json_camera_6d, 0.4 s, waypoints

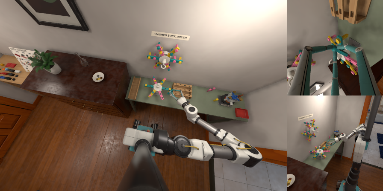R 285 -47 968, -33 -61 72, -68 68 27, 11, tips 0 -13 198, 9 6 198, -10 6 198. Base. Camera 1852, -1 -36 -93
{"arm": {"position": [0.285, -0.047, 0.968], "rotation": [0.657, 0.404, 0.637, -0.680, 0.683, 0.268], "gripper": 0.011, "thumb": [0.000, -0.013, 0.198], "index": [0.009, 0.006, 0.198], "middle": [-0.010, 0.006, 0.198]}, "base": [0.000, 0.000, 0.000]}

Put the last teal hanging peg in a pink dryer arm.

{"arm": {"position": [0.247, -0.044, 0.953], "rotation": [0.824, 0.064, 0.563, -0.475, 0.619, 0.625], "gripper": 0.008, "thumb": [0.000, 0.005, 0.192], "index": [-0.010, -0.009, 0.188], "middle": [0.010, -0.009, 0.188]}, "base": [0.000, 0.000, 0.000]}
